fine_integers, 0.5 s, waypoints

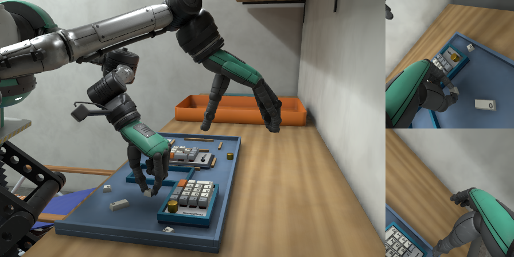R 606 -250 195, 0 0 -100, 100 0 0, 96, tips 15 -12 123, 21 106 124, 4 106 125, -13 107 122, -28 104 102. L 436 -188 46, 0 1 -100, -88 48 0, 1, tips 15 -35 124, 16 -59 125, 6 -44 67, -10 -40 59, -21 -40 54. Base. Camera 498 -825 347, 4 96 -27, 100 -5 -1
60600,-24963,19533,-22203,-22213,-15,9600,1495,-1206,12306,2111,10566,12423,396,10634,12532,-1254,10670,12162,-2815,10437,10222,43584,-18812,4620,-16044,26940,107,142,1508,-3518,12404,1563,-5924,12537,601,-4395,6727,-980,-4026,5932,-2135,-3958,5402,0,0,0

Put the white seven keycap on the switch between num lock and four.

60587,-24921,19502,-22200,-22222,4,9600,1492,-1200,12307,2112,10562,12425,393,10631,12533,-1256,10666,12164,-2816,10434,10224,47756,-7119,6761,-7319,30563,119,0,1605,-4860,11986,1748,-4595,12078,606,-4502,6252,-974,-4194,5601,-2142,-4085,5090,-34,11,-1
